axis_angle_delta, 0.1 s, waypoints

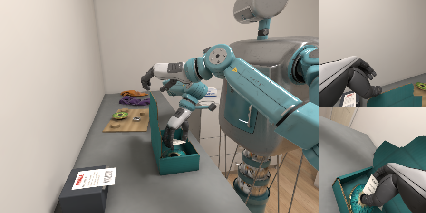R 428 45 83, 0 -1 -100, 94 34 0, 43, tips 16 16 125, 22 74 126, 4 74 126. L 507 59 314, 19 -72 -67, -94 8 -34, 31, tips 15 -24 124, 21 -70 125, 4 -70 125. Base. Camera 645 626 443, -24 -92 -32, -96 26 -3

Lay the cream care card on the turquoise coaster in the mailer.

right position: 0.0 0.0 -1.5; rotation: 0.96 0.02 -0.26 0.1; gripper: 4.1; thumb: 0.0 0.1 0.0; index: 0.0 -0.1 0.0; middle: 0.0 -0.1 -0.1
left position: 0.1 0.0 0.1; gripper: 3.2; thumb: 0.0 0.0 0.0; index: 0.0 0.0 0.0; middle: 0.0 0.0 0.0
base: 0.0 0.0 0.0
